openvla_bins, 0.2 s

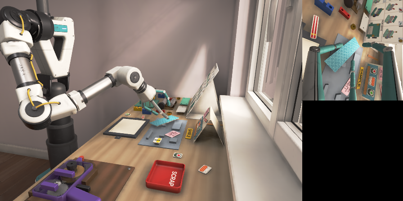R 65 57 1037, 53 54 66, 84 -24 -48, 75, tips 0 -44 199, 38 22 199, -38 22 199. Base. Camera 395, -1 -96 -27

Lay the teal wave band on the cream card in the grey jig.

128 128 128 128 128 128 108 128 128 128 128 128 128 128 128 128 128 128 128
